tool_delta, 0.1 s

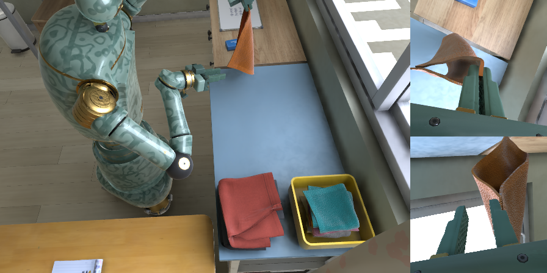R 9 751 774, 86 27 42, -47 10 88, 28. L 109 549 878, 23 88 42, 92 -34 20, 3. Base. Camera 1695, -5 83 55, 100 6 0

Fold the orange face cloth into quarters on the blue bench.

R495517507513500498500 L500500500500500500498 B500500500
